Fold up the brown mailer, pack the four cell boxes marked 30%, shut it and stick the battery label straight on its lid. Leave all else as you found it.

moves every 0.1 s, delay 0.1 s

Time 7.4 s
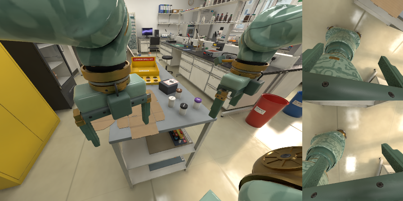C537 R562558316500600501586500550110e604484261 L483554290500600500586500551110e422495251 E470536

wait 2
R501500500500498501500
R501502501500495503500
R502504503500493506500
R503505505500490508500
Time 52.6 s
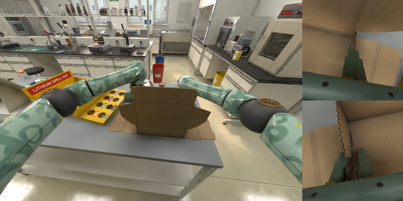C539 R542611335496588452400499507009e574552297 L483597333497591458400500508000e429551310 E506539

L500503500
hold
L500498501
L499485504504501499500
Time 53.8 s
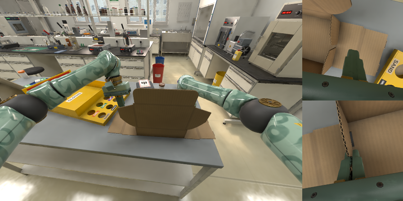C539 R542611335496588452400500507003e575551297 L464589339518595474402520505000e408553304 E506539

L457504509504497487500
L458504508504497487500
L460504508505497488500
L475502505503498493500
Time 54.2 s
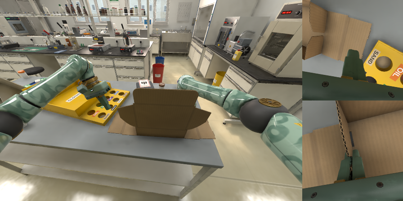C539 R542611335496588452400500507003e575551297 L444591343537591482408538503000e393560293 E506539

hold
hold
hold
hold
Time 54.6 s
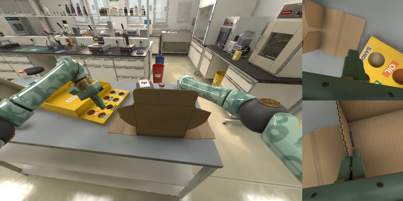C539 R542611335496588452400500507003e575551297 L440591344541590484409542502000e389561290 E506539

hold
L501501501
L502501501
hold
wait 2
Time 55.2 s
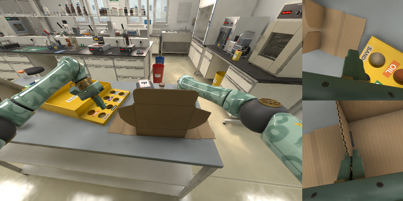C539 R542611335496588452400500507003e575551297 L441591344541590484409542502000e389561290 E506539

R501505498498500508500
R502505498498500516500
R502505498498500519500
R501506498498501518500
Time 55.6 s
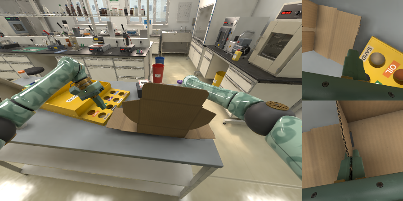C539 R543611335483587453401484506003e579553296 L441591344541590484409542502000e389561290 E506539

R501506498498501518500 L499501496500499500500
R501506498498500517500 L503501491500497500500
R500506498498500511500 L522502492
L539502496
